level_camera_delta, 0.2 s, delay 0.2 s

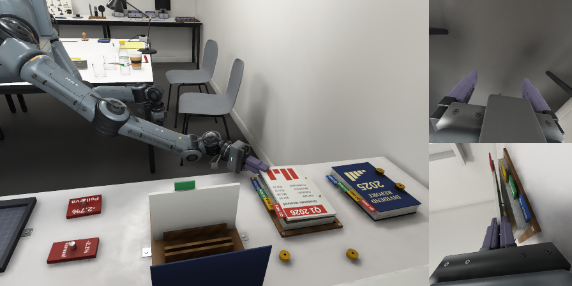R 183 504 684, 80 8 -60, -7 100 4, 8. L -254 676 1215, 0 100 0, 35 0 -94, 94. Base. Camera 1310, 3 52 86, 100 -5 0

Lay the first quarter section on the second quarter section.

R500500500501500501523 L500500500
